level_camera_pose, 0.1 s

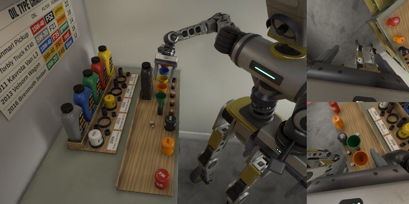R 48 622 814, -19 77 -61, -95 0 31, 72. L 278 457 233, 0 100 0, -50 0 86, 110. Base. Camera 812, 0 69 72, 100 0 0
R512655453481577439405500531072 L569614308500600500450500586110 B500500500

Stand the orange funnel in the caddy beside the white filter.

R513658454481576438404500529072
